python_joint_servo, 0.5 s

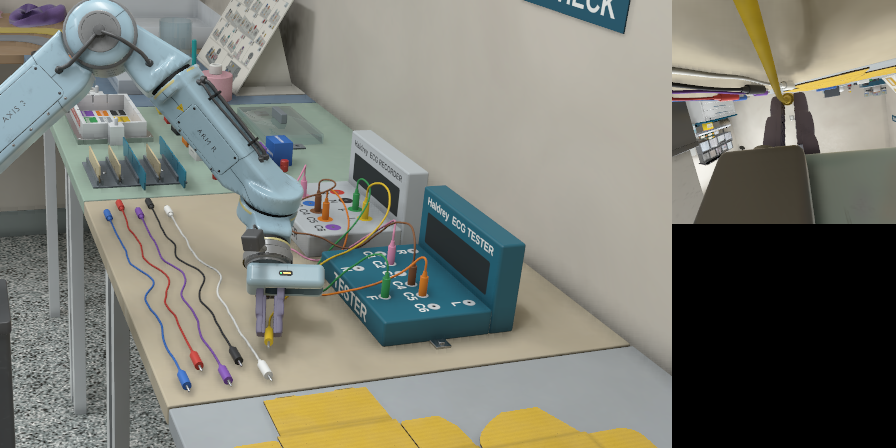R joints 75 43 -34 102 -52 59 -74, -157 -472 34, -73 21 -65, -29 -96 2, 10. Torso joints 397. Base. Camera -1291 -114 659, 87 -34 -37, -34 -94 8
arm.servo_j([1.314, 0.750, -0.594, 1.782, -0.909, 1.024, -1.297])
arm.gripper.move(0.010)
torso.move(0.397)
base.move(0.000, 0.000, 0.000)

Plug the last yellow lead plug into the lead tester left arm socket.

arm.servo_j([1.448, 0.635, -0.506, 1.553, -0.703, 1.199, -1.473])
arm.gripper.move(0.000)
